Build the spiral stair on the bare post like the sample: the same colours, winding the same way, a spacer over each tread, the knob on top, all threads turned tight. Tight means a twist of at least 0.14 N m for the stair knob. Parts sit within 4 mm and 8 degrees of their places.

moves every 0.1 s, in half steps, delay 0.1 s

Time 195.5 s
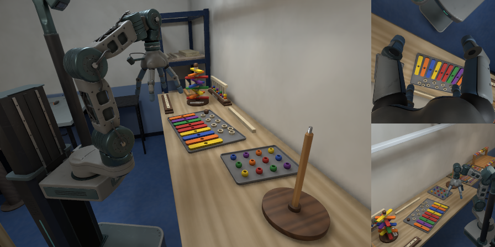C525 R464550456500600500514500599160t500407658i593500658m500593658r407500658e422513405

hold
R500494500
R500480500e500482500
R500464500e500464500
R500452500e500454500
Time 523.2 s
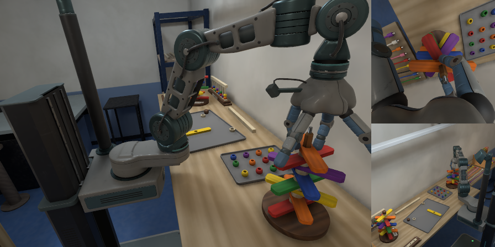C525 R564562351500600500582500557139t500374636i533500664m500532664r374500636e504508390

hold
Ri504500499m500504499
hold
Ri504500499m500504499
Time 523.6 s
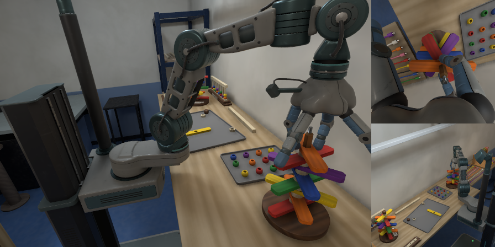C525 R564562351500600500582500557141t500374636i534500664m500534664r374500636e504508390

Ri504500499m500504499
Ri504500499m500504499
Ri504500499m500504499
Ri504500499m500504499
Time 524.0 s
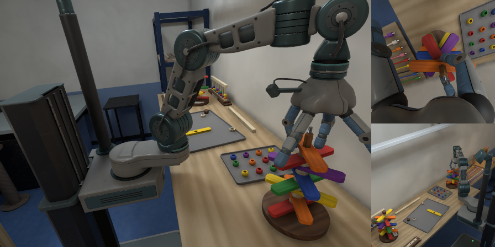C525 R564562351500600500582500557146t500374636i539500662m500538662r374500636e504508390

Ri504500499m500504499
Ri504500499m500504499
Ri504500499m500504499
Ri504500499m500504499
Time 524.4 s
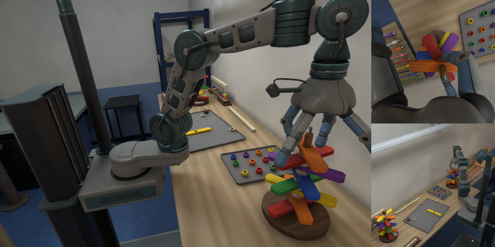C525 R564562351500600500582500557150t500374636i543500661m500543661r374500636e504508390

Ri502500499m500503499
Ri500500499m500501499
R500492500i497500498m500497498
R498476499i496500498m500496498
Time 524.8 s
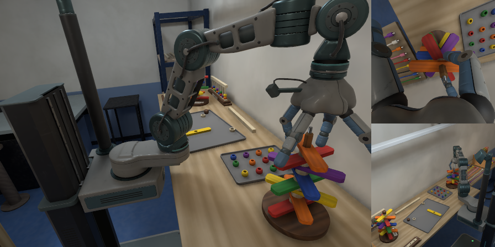C525 R564562351500600500582500557153t500374636i545500660m500545660r374500636e504508390

R499448497i496500498m500496498
R500420496
R499414502500496500500i499500499
R498428514500490500500
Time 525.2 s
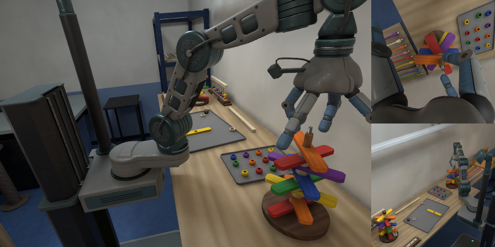C525 R564549351500600499582500557148t500374636i541500658m500541658r374500636e505508387

R497460539502482501500
R498496565502474501500
R497522585500466500500e459474554
R496536593500462500500e454474556
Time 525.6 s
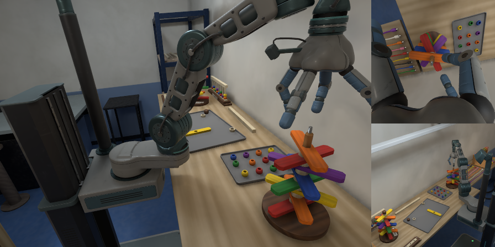C525 R564543360500600500573500569148t500374636i541500658m500541658r374500636e506508389

R496542593500462500500
R497542594500462500500
R496542598500460500500
R494542597500460500500
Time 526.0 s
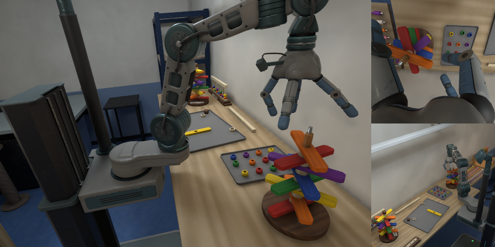C525 R563552380500600500550500586148t500374636i541500658m500541658r374500636e497503401

R497542596502462501500
R498542598500462500500
R496544598500462500500
R493542599500460500500
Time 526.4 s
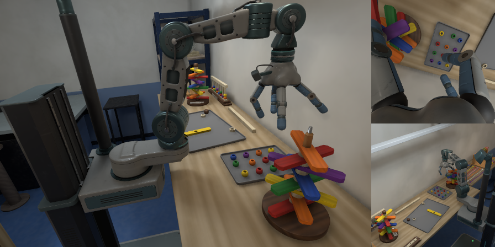C525 R562561401500600500524500597148t500374636i541500658m500541658r374500636e491502409

R494542597500460500500
R496542598500462500500
R495542599500462500500
R494542601500462500500e502500538
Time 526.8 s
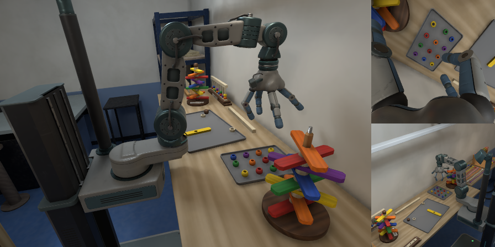C525 R561570421500600500496500600148t500374636i541500658m500541658r374500636e489502416

R495542599501462498500e504502539
R492542600503462499500
R492542600502460501500
R492542600500460500500
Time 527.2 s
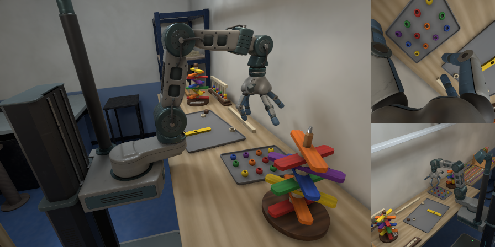C525 R559579442500600500468500595148t500374636i541500658m500541658r374500636e490502424

R492542600501462498500
R490542600501462498500
R490542600502462501500
R491542602502460501500
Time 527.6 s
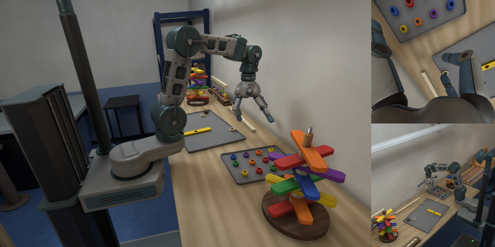C525 R558588463500600499443500582148t500374636i541500658m500541658r374500636e494504432

R490542600501462498500
R490542597501464498500
R490548582501470498500
R493558557503478499500
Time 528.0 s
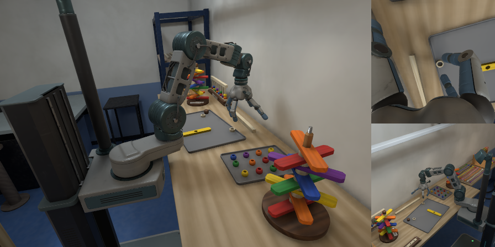C525 R556597484500600499423500564148t500374636i541500658m500541658r374500636e499508444

R495554529503488499500
R498542510
R502524501
R501510498500500500500
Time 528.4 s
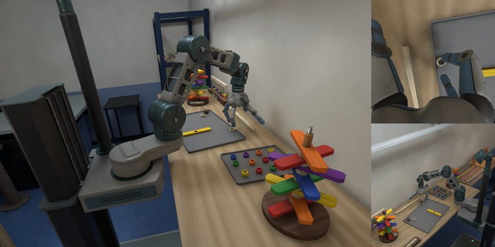C525 R555607490500600500418500557148t500374636i541500658m500541658r374500636e502512450

hold
hold
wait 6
R500508500
R500518500
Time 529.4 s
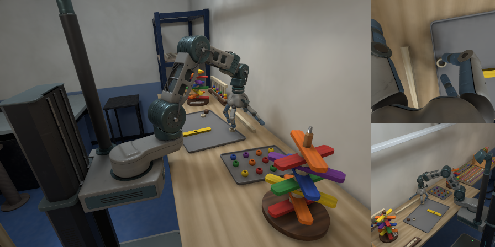C525 R555608489500600500418500557148t500374636i541500658m500541658r374500636e503512450

R498528499
R500530500
R500526500
R500518500
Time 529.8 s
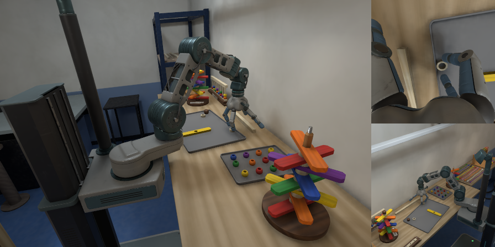C525 R555613489500600500418500557148t500374636i541500658m500541658r374500636e504513451

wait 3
R500500500i497500501m500497501
hold
Ri497500501m500497501
Ri497500501m500497501
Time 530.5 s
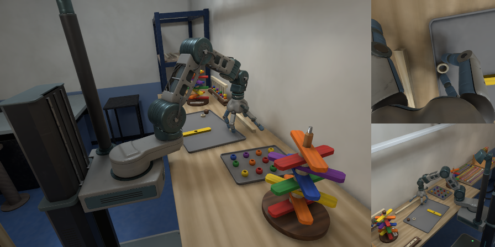C525 R555615489500600500418500557146t500374636i539500658m500539659r374500636e505514451

Ri497500501m500497501
Ri497500501m500497501
Ri497500501m500497501
Ri497500501m500497501
Ri497500501m500497501
Ri497500501m500497501
